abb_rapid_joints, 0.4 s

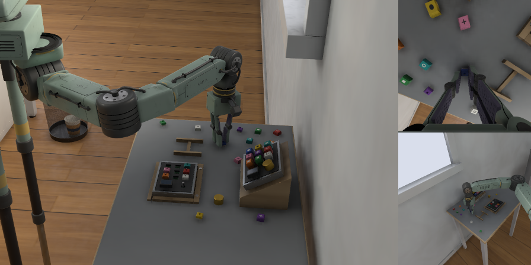R joints 54 96 -85 102 97 -93 -65, 730 -23 827, 0 1 -100, -92 -40 0, 15. Torso joints 590. Base. Camera 603 -1417 1694, 4 85 -52, 100 -3 2
MoveAbsJ [54.0,95.8,-85.4,101.7,97.0,-93.0,-65.4], vmax, fine, tool0;
g_MoveTo 15.5;
Set_torso [590.4];
Set_base [0.0,0.0,0.0];

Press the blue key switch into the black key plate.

g_MoveTo 9.0;
Set_base [-0.1,0.0,0.0];
